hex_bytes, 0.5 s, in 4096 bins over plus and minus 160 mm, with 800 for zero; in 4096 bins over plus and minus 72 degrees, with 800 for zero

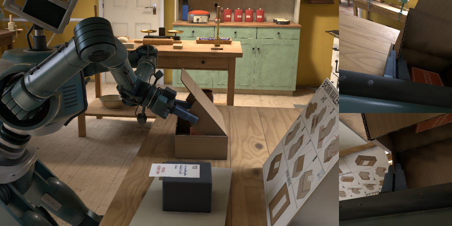R 71 378 1273, 89 46 -7, 10 -5 99, 2. L 81 397 1482, 98 18 0, 0 -3 -100, 2. Base. Camera 500, 0 27 96, 100 -1 0

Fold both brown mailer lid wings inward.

7FE7FB8087F77FE800D568028037FB8058047FFFFF800800800
